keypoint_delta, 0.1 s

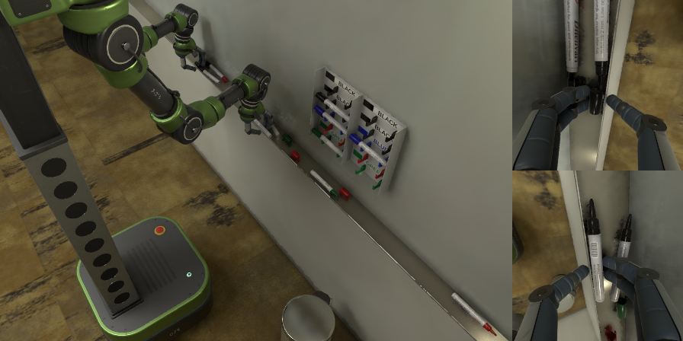R 1 1144 1221, 33 92 22, 76 -40 51, 20, tips 0 -21 146, 12 15 147, -12 16 147. L -270 1143 1615, 32 92 22, -76 39 -52, 23, tips 0 21 146, 12 -19 147, -12 -17 147. Base. Camera 1153, -1 75 66, 100 2 0

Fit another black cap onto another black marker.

R499500499511495507487508491t500501500i500494500m500493499 L499499500513494509487507491t500490497i500508498m500505498 B500500500
